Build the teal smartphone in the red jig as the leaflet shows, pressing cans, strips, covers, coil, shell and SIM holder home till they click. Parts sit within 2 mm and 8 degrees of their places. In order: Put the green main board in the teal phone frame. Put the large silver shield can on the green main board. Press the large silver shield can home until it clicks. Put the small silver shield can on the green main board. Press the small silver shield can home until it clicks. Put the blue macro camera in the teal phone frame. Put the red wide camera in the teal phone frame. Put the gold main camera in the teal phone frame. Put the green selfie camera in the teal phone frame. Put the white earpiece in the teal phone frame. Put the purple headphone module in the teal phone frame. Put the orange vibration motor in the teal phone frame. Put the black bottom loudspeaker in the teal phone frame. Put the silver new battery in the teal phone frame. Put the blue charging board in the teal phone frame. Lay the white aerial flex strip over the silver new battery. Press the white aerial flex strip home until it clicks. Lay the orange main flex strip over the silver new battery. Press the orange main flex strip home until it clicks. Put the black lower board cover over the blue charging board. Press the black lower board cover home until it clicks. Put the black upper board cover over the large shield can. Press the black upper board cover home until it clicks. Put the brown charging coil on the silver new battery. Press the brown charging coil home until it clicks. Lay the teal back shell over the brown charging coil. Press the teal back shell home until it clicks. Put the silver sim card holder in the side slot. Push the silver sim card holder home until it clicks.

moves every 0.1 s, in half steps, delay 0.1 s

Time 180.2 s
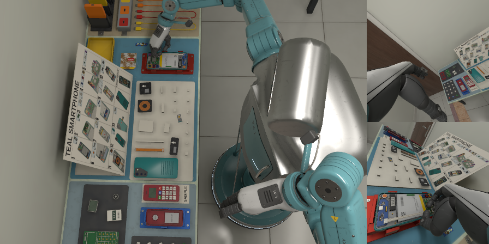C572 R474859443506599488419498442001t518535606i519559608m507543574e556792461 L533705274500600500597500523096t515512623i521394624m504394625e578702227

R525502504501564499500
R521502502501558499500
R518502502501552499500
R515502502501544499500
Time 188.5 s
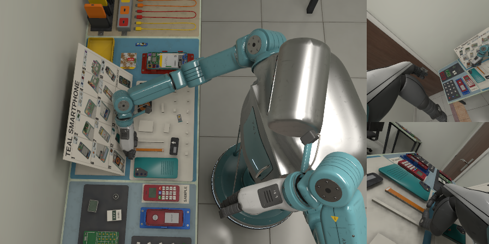C572 R446868343510599489487490401004t518533607i519561608m507543575e506815399 L533705274500600500597500523096t515512623i521394624m504394625e578702227

R500508500
hold
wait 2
Rt499505500i500495500
hold
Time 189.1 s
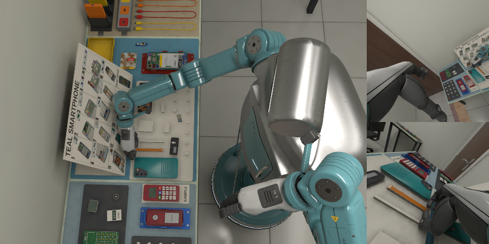C572 R446869343510599489487490401003t518534607i519561608m507543575e506815399 L533705274500600500597500523096t515512623i521394624m504394625e578702227

Ri500494500
Rt501500498i501498498m500500499
Rt501502497i501496496m500500497
hold
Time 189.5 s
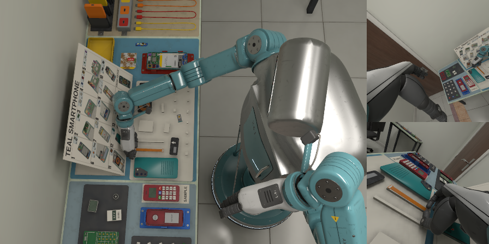C572 R446868343510599489487490401001t517535607i519558609m507543574e506815399 L533705274500600500597500523096t515512623i521394624m504394625e578702227

Rt500504498i500496498m500500497
R501496499m500500497
R500488500
R500480500m500500497
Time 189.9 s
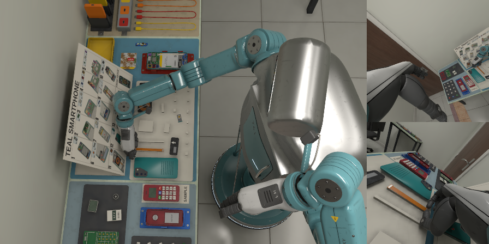C572 R446868343510599489487490401001t517535606i518558608m507544570e506815399 L533705274500600500597500523096t515512623i521394624m504394625e578702227

R500478500
R500482500m500500497
R500488500
Rm500501498
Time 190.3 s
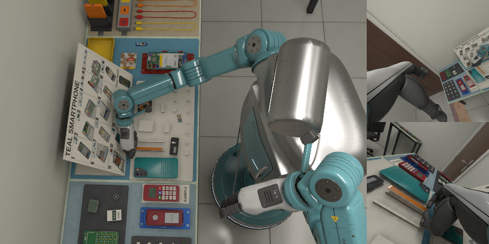C572 R446864343510599489487490401001t517535606i518558608m507544567e506815400 L533705274500600500597500523096t515512623i521394624m504394625e578702227

hold
hold
R502492509
R505484520
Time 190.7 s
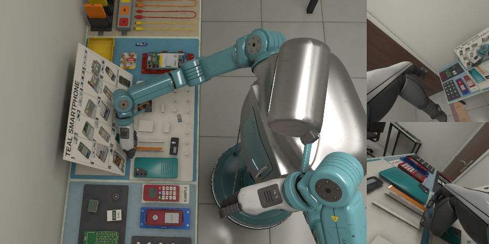C572 R446863343510599489487490401001t517535606i518558608m507545565e507815401 L533705274500600500597500523096t515512623i521394624m504394625e578702227

R508480539
R511482557
R515482579499498499500
R520484593
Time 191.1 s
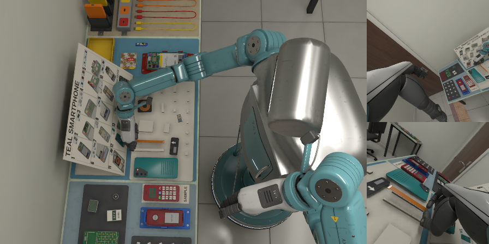C572 R448859353510599489487490401001t517535606i518558608m507545565e510816410 L533705274500600500597500523096t515512623i521394624m504394625e578702227

R521488600
R521492600
R521494600500498497500
R521494600
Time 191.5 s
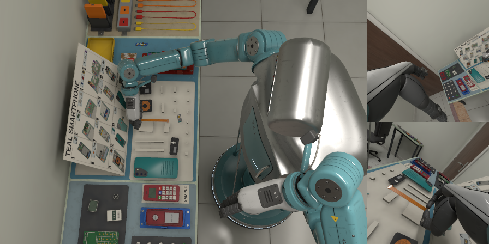C572 R453857374511599488488489401001t517535606i518558608m507545565e516815424 L533705274500600500597500523096t515512623i521394624m504394625e578702227

R521496600
R521498600
R521500600501498499500
R519500601
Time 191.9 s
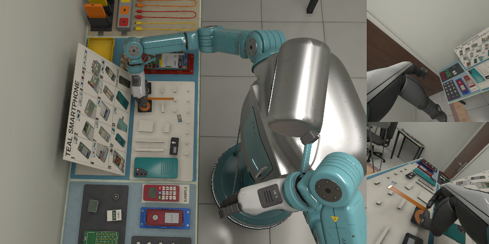C572 R458856396512599488488489401001t517535606i518558608m507545565e522812435 L533705274500600500597500523096t515512623i521394624m504394625e578702227

R519502601500498497500
R519504599
R520508593
R517508587
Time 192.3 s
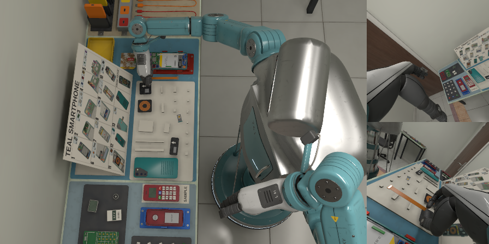C572 R462857417513598488489489401001t517535606i518558608m507545565e525807442 L533705274500600500597500523096t515512623i521394624m504394625e578702227

R515510576501498499500
R513512561
R510514547
R507516534
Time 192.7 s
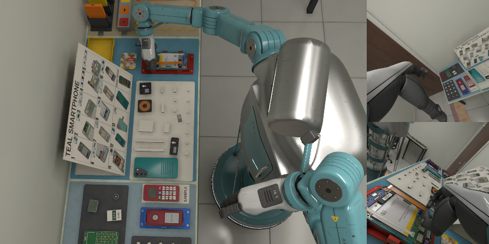C572 R466859432513598488490489401001t517535606i518558608m507545565e524803444 L533705274500600500597500523096t515512623i521394624m504394625e578702227

R503514521
R501510510
R500506503
R500502500
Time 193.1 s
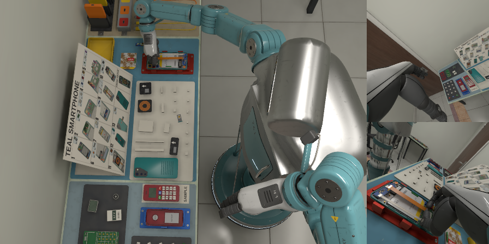C572 R467862436514598488490489401001t517535606i518558608m507545565e523803444 L533705274500600500597500523096t515512623i521394624m504394625e578702227

hold
hold
R501500499511502503500
R502500496521504508500
R502502496517504506500
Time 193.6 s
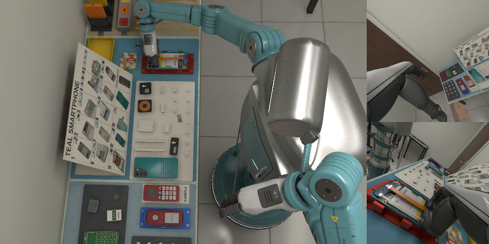C572 R467862436512599494489495401001t517535606i518558608m507545565e527804446 L533705274500600500597500523096t515512623i521394624m504394625e578702227

R501504499
R500506500
hold
hold
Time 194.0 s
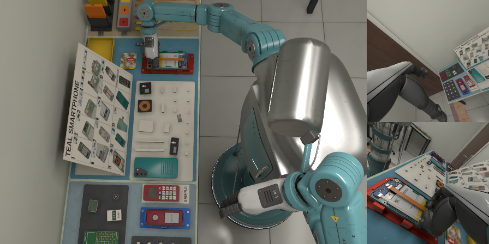C572 R467863436510600498488500401001t517535606i518558608m507545565e528804446 L533705274500600500597500523096t515512623i521394624m504394625e578702227

R500500500
hold
hold
Rt500502499i500498499
Rt499500500i500499500
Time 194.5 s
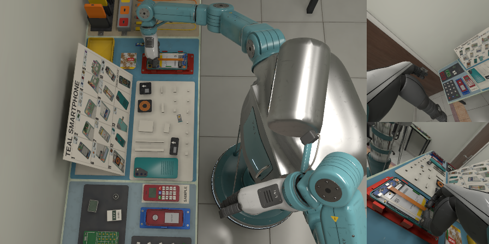C572 R467863436510600498488500401001t517535606i518558608m507545565e528804446 L533705274500600500597500523096t515512623i521394624m504394625e578702227

Rt500499500i500501500
Rt500498500i500502500
hold
Ri499503500m500499503
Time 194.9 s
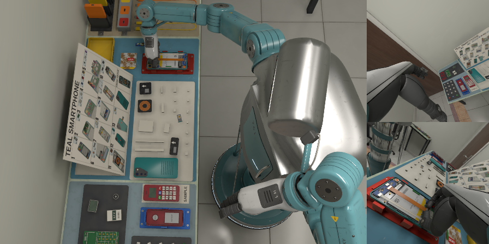C572 R467863436510600498488500401003t517533606i518559608m507545565e528804446 L533705274500600500597500523096t515512623i521394624m504394625e578702227

R500498500i500502500m500499505
R500492500i500501500m500500506
R500488500500502500500m500500505
R500492500500506500500m499500504
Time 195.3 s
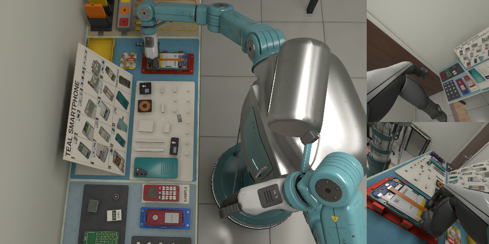C572 R467862436510600498488500401005t517533606i518561608m507544571e529804447 L533705274500600500597500523096t515512623i521394624m504394625e578702227

R501494501500514500500
R504494502500524500500
R510492502500534500500
R514492503499546499500
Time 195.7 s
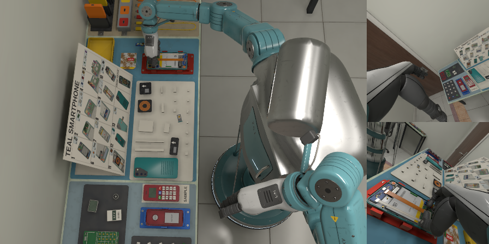C572 R467861436510600497474500403005t517533606i518561608m506543574e535804449 L533705274500600500597500523096t515512623i521394624m504394625e578702227

R517492504499554499500
R520494504500558500500
R521496505500558500500
R521498505500560500500
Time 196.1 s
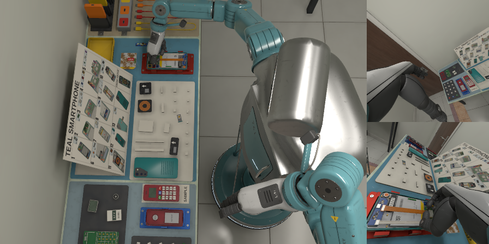C572 R471859437508599494439500421005t517533606i518561608m506543574e551807451 L533705274500600500597500523096t515512623i521394624m504394625e578702227

R521500505499560499500
R521500505499560499500
R521500505500558500500e562524473
R521502505499556501500
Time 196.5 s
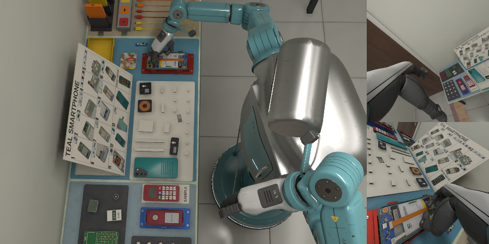C572 R475859438505599490411500455005t517533606i518561608m506543574e565811448 L533705274500600500597500523096t515512623i521394624m504394625e578702227

R518502505499550501500
R514504503499544499500
R513504502499536499500
R508504500500530500500
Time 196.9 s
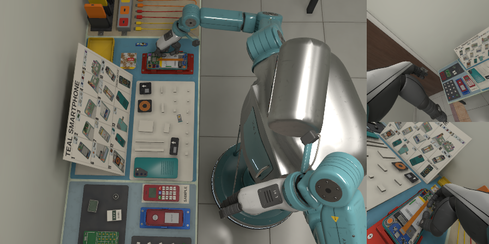C572 R479859439501599488401500489005t517533606i518561608m506543574e574815441 L533705274500600500597500523096t515512623i521394624m504394625e578702227

R506504500500522500500
R503504500500514500500
hold
R500502500500502500500
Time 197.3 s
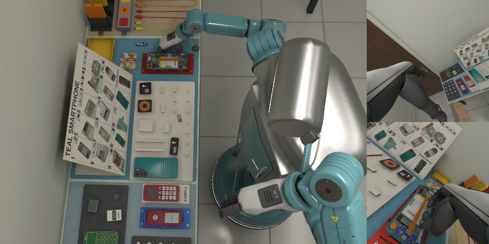C572 R480860440499599488400500504005t517533606i518561608m506543574e575817438 L533705274500600500597500523096t515512623i521394624m504394625e578702227

hold
hold
hold
R500506492
R502512485
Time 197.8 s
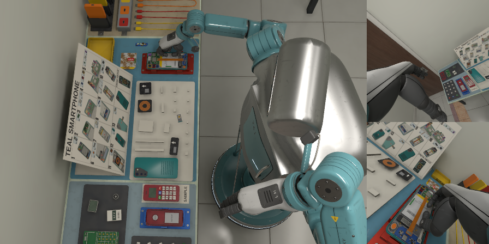C572 R480861439499599488400500504005t517533606i518561608m506543574e575818437 L533705274500600500597500523096t515512623i521394624m504394625e578702227

R502514485
R500510492
R500508497
R500508500
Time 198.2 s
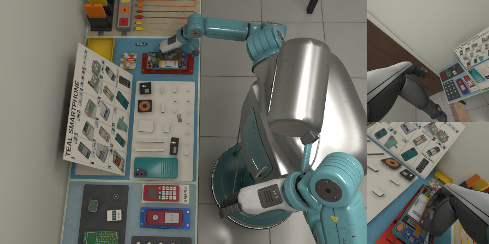C572 R480863437499599488400500504005t517533606i518561608m506543574e576819436 L533705274500600500597500523096t515512623i521394624m504394625e578702227

R500510500
R500512500i500501500
R501514501t501499500
R501518501t501499501
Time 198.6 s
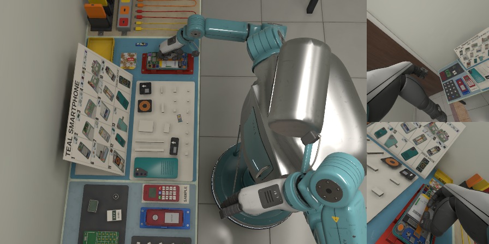C572 R480864437499599488400499504004t517533605i518561607m506543574e576819436 L533705274500600500597500523096t515512623i521394624m504394625e578702227

R501518499i499501501
R501520499i499502502
hold
Rt501499502i499502502
R501506501
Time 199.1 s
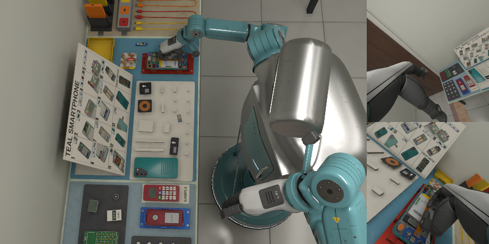C572 R480864437498599488400499504004t517533605i518561607m506543574e576819435 L534705273500600500597500523096t515512623i521394624m504394625e578702226

R501494501t501499503
R501490501i499502502
R501490501
R500488506t500500499i500499499
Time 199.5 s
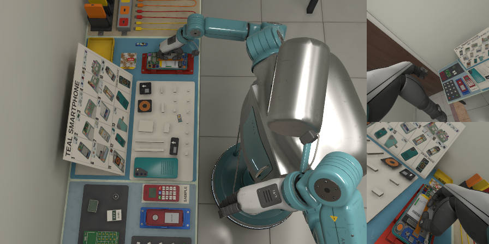C572 R480862437500599488400500504006t518532608i518563609m506544574e576819436 L533705274500600500597500523096t515512623i521394624m504394625e578702227

R498488510
R501490510
R501494507
hold
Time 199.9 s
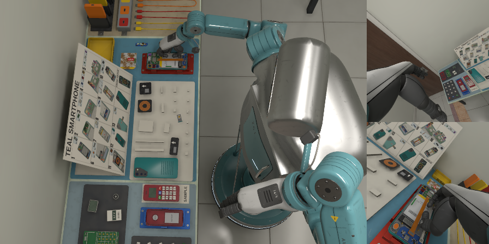C572 R480860439499599488400500504006t518532607i518562608m506544574e576818437 L533705274500600500597500523096t515512623i521394624m504394625e578702227

hold
hold
R500492492t499494500i499506500
R501484480500502500500t499492501i499508500
R503482462i499506500
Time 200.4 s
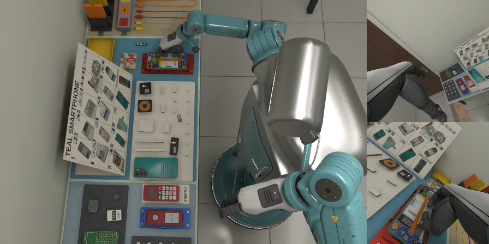C572 R480859438499599488400500504010t518529607i517565608m506544574e576818437 L533705274500600500597500523096t515512623i521394624m504394625e578702227

R504484442500502500500t500497500
R504488421t500499499
R503490408499504499500
R503492402
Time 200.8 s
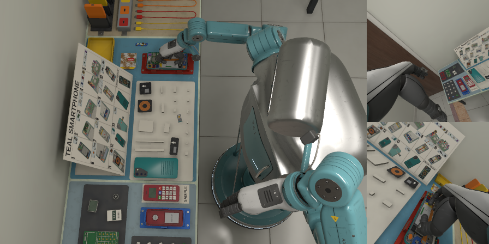C572 R481856424499599488400500506017t517524607i517569608m506544574e576822431 L533705274500600500597500523096t515512623i521394624m504394625e578702227

R505496401500502500500e493534447
R506500400500502500500
R505500401500504500500
R505502401
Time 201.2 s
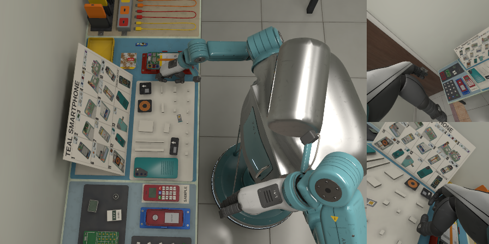C572 R482855403499599488400500509017t517524606i517569608m506544574e574829420 L533705274500600500597500523096t515512623i521394624m504394625e578702227

R503504400499502501500e487520453
R503504400497504500500e482514468
R505506401e473510479
R506510403500502500500e468510480
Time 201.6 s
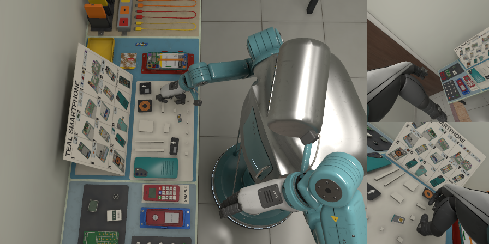C572 R482856381499599488401500511017t517524606i517569608m506544574e570832411 L533705274500600500597500523096t515512623i521394624m504394625e578702227

R505512404500502500500e460510485
R504512410500502500500e459508478
R504514415499502499500e463508474
R505516425499502499500e461506481
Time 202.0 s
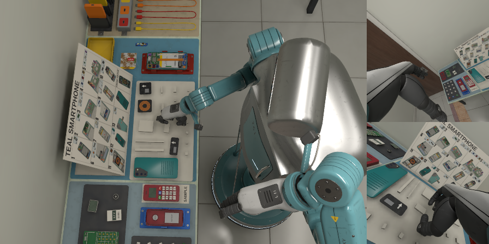C572 R483858361499599488401500513017t517524606i517569608m506544574e561834407 L533705274500600500597500523096t515512623i521394624m504394625e578702227

R504516439500502500500e459502491
R502518455500502500500e472500493
R500518467e480500493
R501514480e489500497
